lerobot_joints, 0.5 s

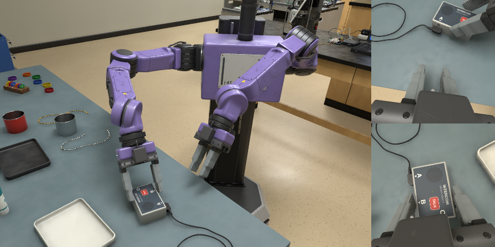R joints 101 50 75 70 89 61 152, 706 -310 42, 50 27 -82, 48 -88 0, 67. L joints 124 -19 39 61 -33 -32 21, 636 -172 66, 52 -39 -76, -69 -71 -11, 29. Torso joints 635. Camera 1271 -192 578, -86 -3 -50, -5 100 2
{"right_j1.pos": 100.8, "right_j2.pos": 49.9, "right_j3.pos": 75.1, "right_j4.pos": 70.4, "right_j5.pos": 89.1, "right_j6.pos": 60.6, "right_j7.pos": 152.1, "right_grip.pos": 71, "left_j1.pos": 124.2, "left_j2.pos": -18.6, "left_j3.pos": 39.4, "left_j4.pos": 60.7, "left_j5.pos": -32.8, "left_j6.pos": -31.8, "left_j7.pos": 21.2, "left_grip.pos": 31, "t1.pos": 634.7}

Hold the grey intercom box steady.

{"right_j1.pos": 100.8, "right_j2.pos": 50.7, "right_j3.pos": 75.2, "right_j4.pos": 72.0, "right_j5.pos": 89.5, "right_j6.pos": 60.8, "right_j7.pos": 150.7, "right_grip.pos": 58, "left_j1.pos": 124.3, "left_j2.pos": -18.6, "left_j3.pos": 39.4, "left_j4.pos": 60.8, "left_j5.pos": -32.8, "left_j6.pos": -31.8, "left_j7.pos": 21.2, "left_grip.pos": 31, "t1.pos": 634.7}
